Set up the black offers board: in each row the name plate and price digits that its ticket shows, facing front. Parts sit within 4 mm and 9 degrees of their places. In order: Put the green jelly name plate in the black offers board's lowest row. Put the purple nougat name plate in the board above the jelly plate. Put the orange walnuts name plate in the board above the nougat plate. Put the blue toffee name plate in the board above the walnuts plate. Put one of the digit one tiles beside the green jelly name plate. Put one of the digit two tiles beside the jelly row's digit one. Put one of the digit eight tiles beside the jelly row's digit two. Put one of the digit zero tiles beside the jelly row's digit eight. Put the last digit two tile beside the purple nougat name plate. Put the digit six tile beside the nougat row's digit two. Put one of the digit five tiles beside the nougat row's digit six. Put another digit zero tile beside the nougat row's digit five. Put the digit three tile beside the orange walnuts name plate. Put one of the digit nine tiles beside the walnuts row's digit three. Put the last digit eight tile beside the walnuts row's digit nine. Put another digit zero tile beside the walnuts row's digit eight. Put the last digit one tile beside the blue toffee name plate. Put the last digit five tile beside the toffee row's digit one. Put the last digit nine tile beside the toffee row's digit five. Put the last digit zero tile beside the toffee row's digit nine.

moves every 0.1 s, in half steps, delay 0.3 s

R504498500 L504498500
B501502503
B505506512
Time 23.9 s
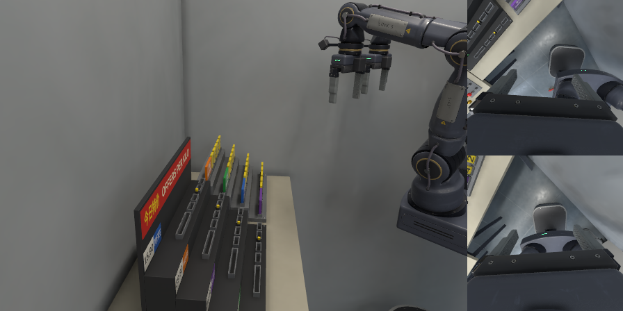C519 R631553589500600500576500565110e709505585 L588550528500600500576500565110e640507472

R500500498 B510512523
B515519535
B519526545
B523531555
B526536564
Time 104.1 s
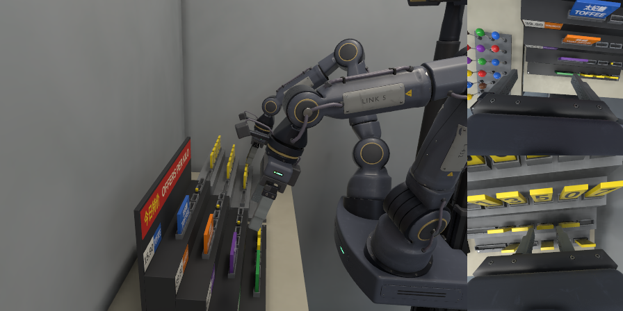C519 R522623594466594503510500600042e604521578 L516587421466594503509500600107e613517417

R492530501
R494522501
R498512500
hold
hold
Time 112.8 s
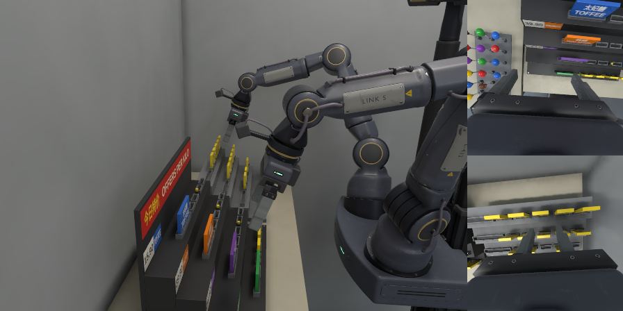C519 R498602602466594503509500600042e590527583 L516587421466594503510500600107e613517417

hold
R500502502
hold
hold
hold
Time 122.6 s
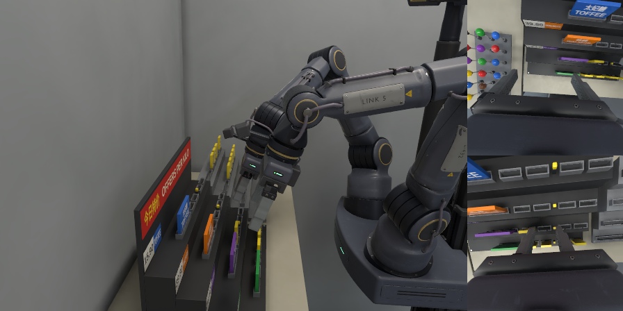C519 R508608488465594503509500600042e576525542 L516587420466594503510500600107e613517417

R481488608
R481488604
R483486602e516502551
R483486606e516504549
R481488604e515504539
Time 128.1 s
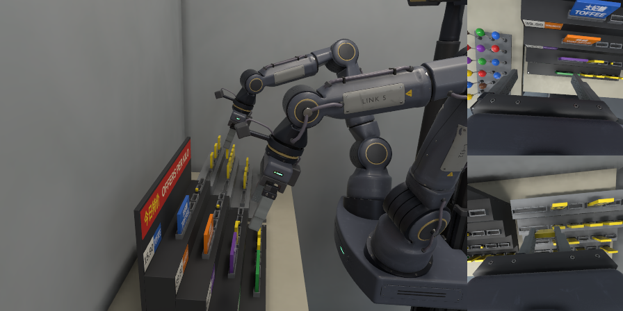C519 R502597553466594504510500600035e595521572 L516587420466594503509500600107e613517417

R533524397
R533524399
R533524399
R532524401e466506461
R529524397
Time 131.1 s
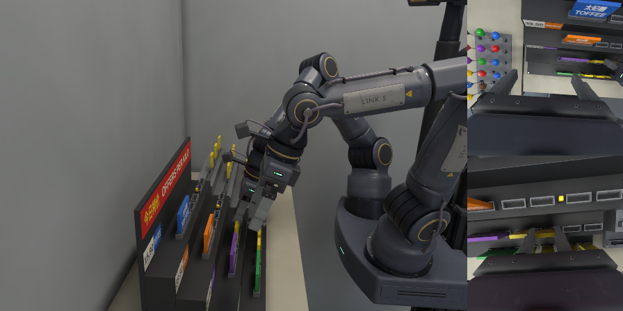C519 R509625484466594503510500600035e569530536 L516587420466594503509500600107e613517417

R502502502
R502500502
hold
hold
R502498502500500500510
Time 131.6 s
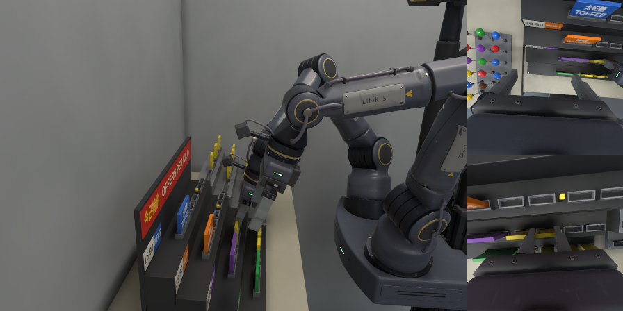C519 R509628484466594503509500600035e568531536 L516587420466594503509500600107e613517417

R502498502500500500507
hold
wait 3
R504492502
R508480501
R514462503
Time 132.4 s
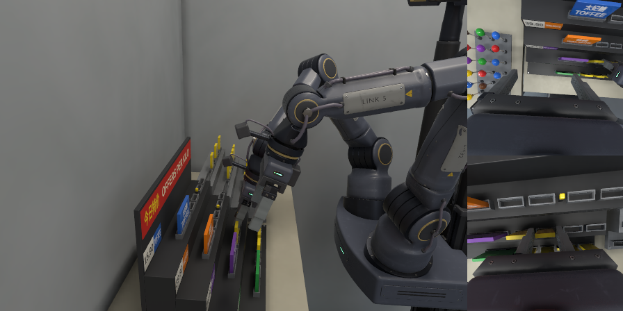C519 R509627484466594503509500600042e568531536 L516587420466594503509500600107e613517417

R519446508
R520440522
R516440541
R508446568
R502464588
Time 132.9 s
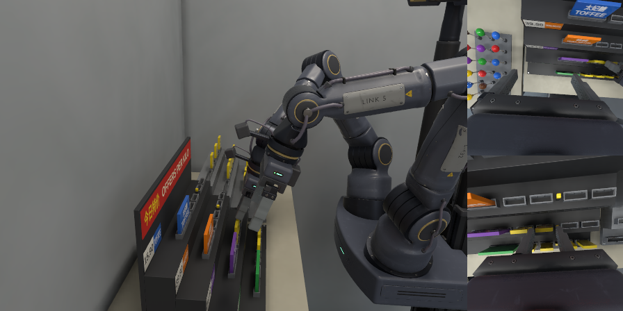C519 R512619485466594503509500600042e574526540 L516587420466594503509500600107e613517417

R499478602e534486571
R497486609
R495492609
R495498609
R496500613
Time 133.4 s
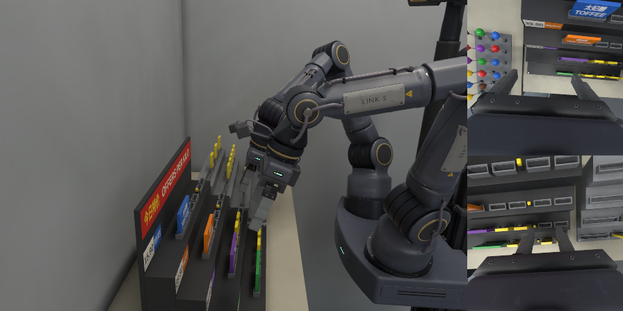C519 R513608506466594503509500600042e584521558 L516587420466594503510500600107e613517417

R495500609
R494500613
R494500611
R494500613
R494500613
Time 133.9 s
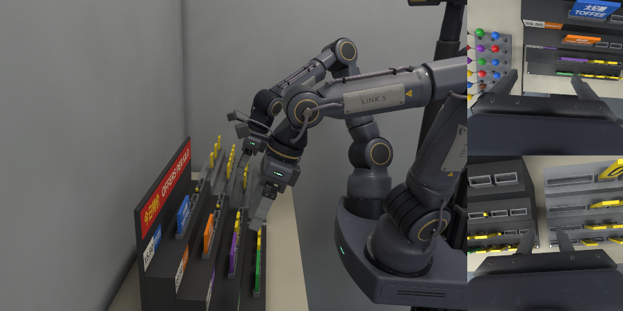C519 R511608536466594503509500600042e594520570 L516587420466594503510500600107e613517417

R496500611
R496500611
R495502609
R495506607
R497508603
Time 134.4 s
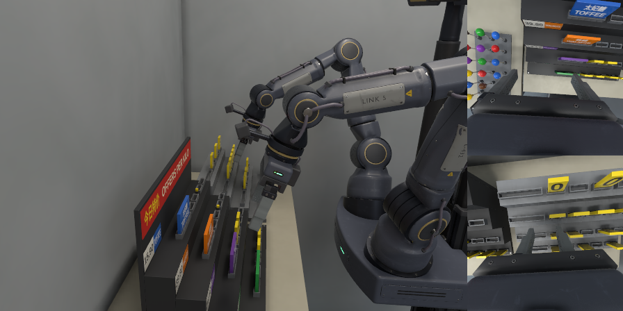C519 R509608566466594503509500600042e600521577 L516587420466594503510500600107e613517417

R498512587
R498516564
R495518537
R495514516
hold
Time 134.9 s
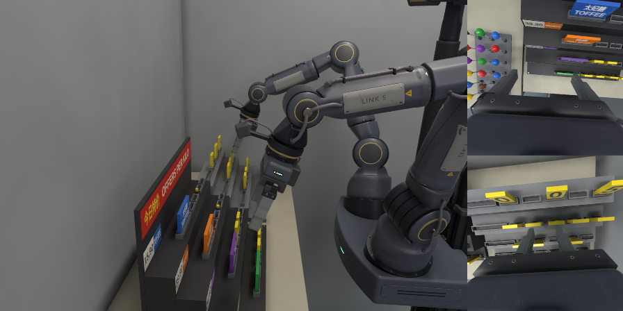C519 R508611592466594503509500600042e599524582 L516587421466594503510500600107e613517417

hold
hold
hold
hold
R502500496
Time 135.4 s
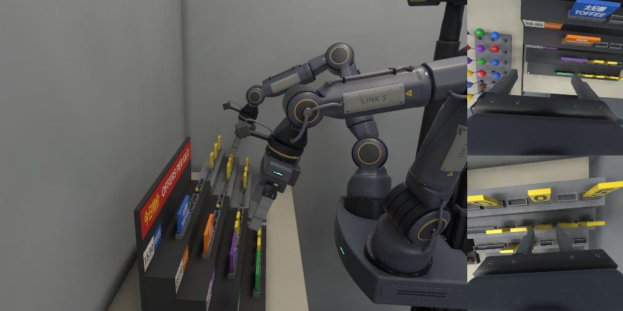C519 R507614596466594503509500600042e597525583 L516587421466594503509500600107e613517417

hold
R502498498
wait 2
R498510500
R494522501
R490530501
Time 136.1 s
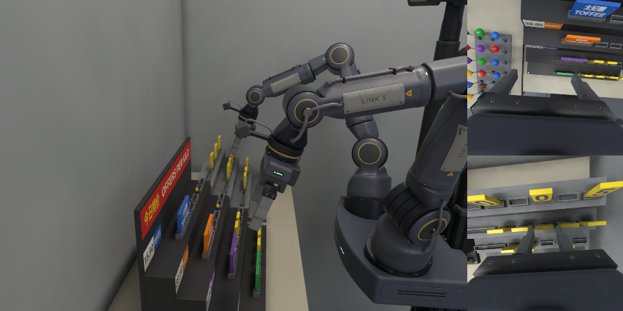C519 R507614595466594503509500600042e597525582 L516587421466594503509500600107e613517417

R490530501
R494522501
R498512500
R500504500
hold
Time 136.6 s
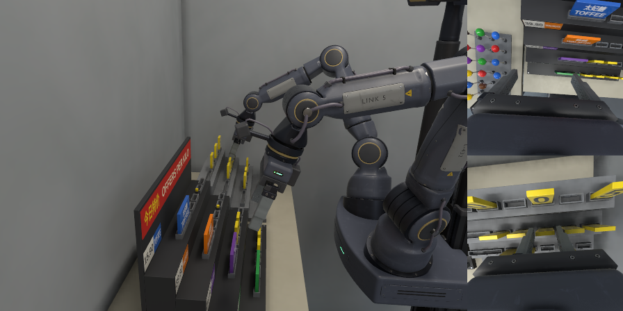C519 R504621595466594503509500600042e592527584 L516587421466594503509500600107e613517417

hold
R502498498500500500487
hold
hold
hold
R502496500
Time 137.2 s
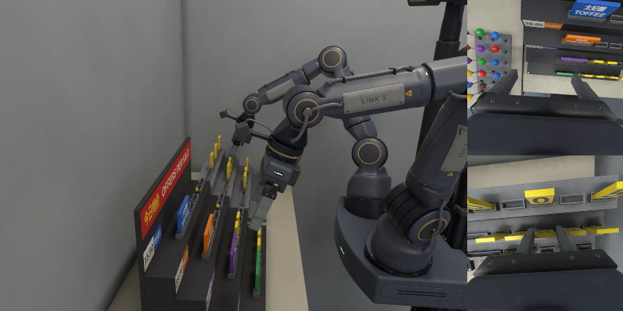C519 R504621595466594503509500600042e592527584 L516587421466594503509500600107e613517417

R502486500
R504470500500500500492
R513448493
R523432486
R532432475
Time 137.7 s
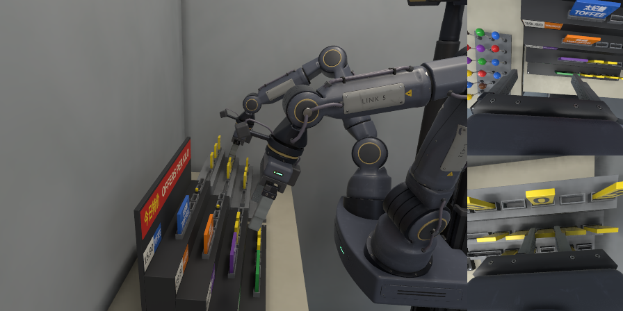C519 R504620595466594503509500600035e593527583 L516587421466594503509500600107e613517417

R535442461
R533458437
R527474413
R519492400
R517502392
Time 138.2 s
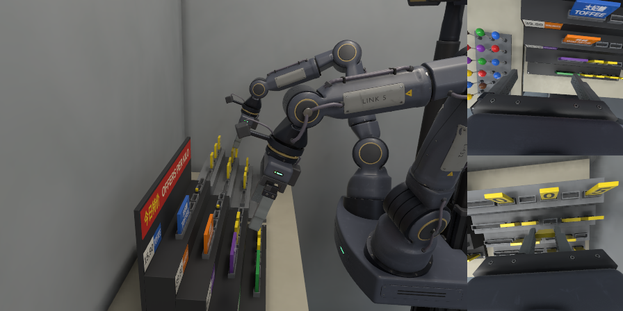C519 R511604588466594503510500600035e605521578 L516587421466594503509500600107e613517417

R514508388
R512510387
R511514391
R512516387
R510514389e460504483
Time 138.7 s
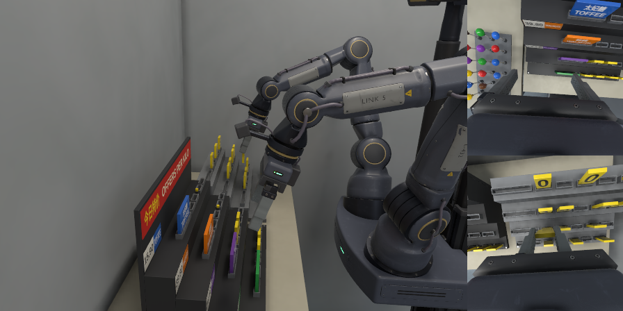C519 R515603560466594504510499600035e606519574 L516587420466594503509500600107e612517417

R510514389
R511516391
R508516387
R505518391
R501520394
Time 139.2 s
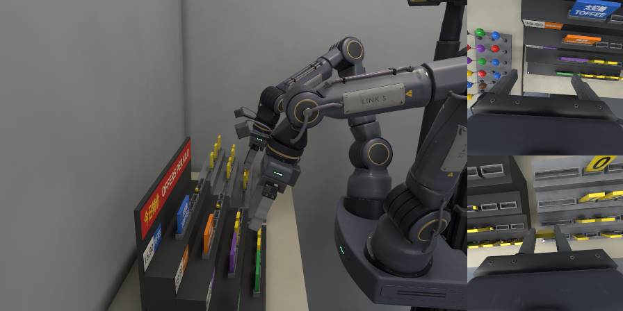C519 R517608530466594504510499600035e594520568 L516587420466594503509500600107e613517417

R495522414
R486528433
R475534462
R467540485
R472536498
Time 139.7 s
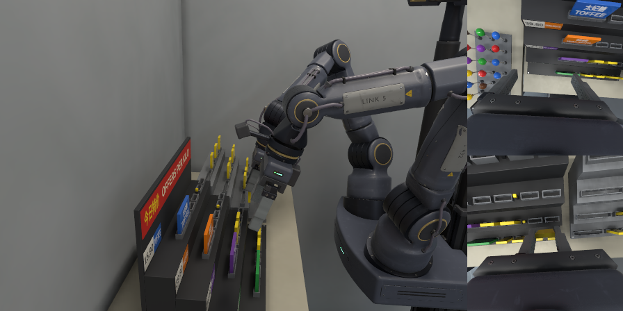C519 R517613503466594504510499600035e580523554 L516587420466594503509500600107e613517417

R484528501
R498514500
R502504502
hold
hold
